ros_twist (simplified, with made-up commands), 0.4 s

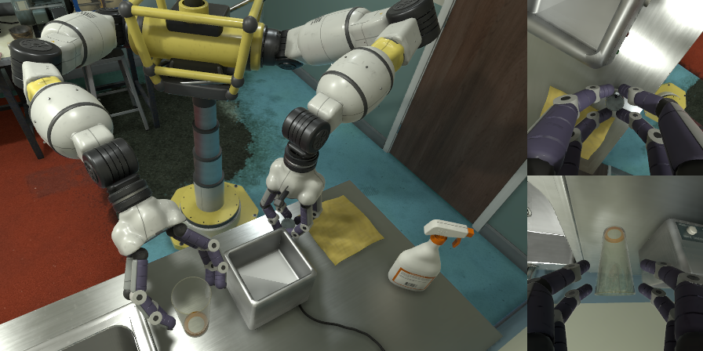R 999 219 138, 47 57 -67, -77 64 0, 106, tips 29 -66 234, 29 66 234, -29 66 234, -29 -66 234. L 693 426 57, 4 0 -100, -40 -92 -2, 7, tips 29 18 235, 29 -15 234, -29 -19 235, -29 15 234. Camera 1336 372 895, -70 -4 -71, -12 99 7

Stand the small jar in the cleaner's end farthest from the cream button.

right_twist: {linear: {x: 0.000, y: 0.000, z: 0.000}, angular: {x: 0.00, y: 0.00, z: 0.00}}
right_gripper: {position: 0.103}
right_thumb: {thumb_x: 0.000, thumb_y: 0.010, thumb_z: 0.000}
right_index: {index_x: 0.000, index_y: -0.009, index_z: 0.000}
right_middle: {middle_x: 0.000, middle_y: -0.009, middle_z: 0.000}
right_ring: {ring_x: 0.000, ring_y: 0.009, ring_z: 0.000}
left_twist: {linear: {x: 0.000, y: 0.001, z: 0.003}, angular: {x: 0.00, y: 0.00, z: 0.00}}
left_gripper: {position: 0.000}
left_thumb: {thumb_x: 0.000, thumb_y: 0.000, thumb_z: 0.000}
left_index: {index_x: 0.000, index_y: 0.018, index_z: -0.006}
left_middle: {middle_x: 0.000, middle_y: 0.000, middle_z: 0.000}
left_ring: {ring_x: 0.000, ring_y: -0.017, ring_z: -0.006}
